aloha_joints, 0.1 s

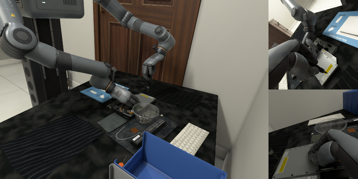R joints 35 13 -81 75 150 44 -26, 471 158 534, 25 74 -63, 95 -32 1, 0, tips 18 41 124, 24 53 125, 6 44 72, -13 40 64. L joints 15 54 -26 95 93 -78 -90, 471 275 632, 8 -4 -100, 28 96 -1, 8, tips 16 -34 123, 25 -58 124, 6 -59 124, -14 -43 56. Torso joints 527. Base. Camera 883 -468 960, -50 74 -44, 81 59 7
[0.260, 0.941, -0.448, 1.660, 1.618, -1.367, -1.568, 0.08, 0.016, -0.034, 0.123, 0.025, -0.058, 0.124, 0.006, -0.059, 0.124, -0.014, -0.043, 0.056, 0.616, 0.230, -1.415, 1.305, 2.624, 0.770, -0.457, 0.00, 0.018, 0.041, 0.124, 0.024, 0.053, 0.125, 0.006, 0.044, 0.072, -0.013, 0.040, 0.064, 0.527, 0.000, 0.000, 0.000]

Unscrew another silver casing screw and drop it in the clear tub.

[0.456, 0.878, -0.589, 1.497, 1.618, -1.636, -1.915, 0.00, 0.021, -0.069, 0.106, 0.023, -0.039, 0.115, 0.006, -0.040, 0.113, -0.013, -0.042, 0.057, 0.616, 0.229, -1.415, 1.301, 2.623, 0.768, -0.456, 0.00, 0.017, 0.045, 0.123, 0.024, 0.049, 0.124, 0.006, 0.044, 0.072, -0.013, 0.041, 0.063, 0.527, 0.000, 0.000, 0.000]
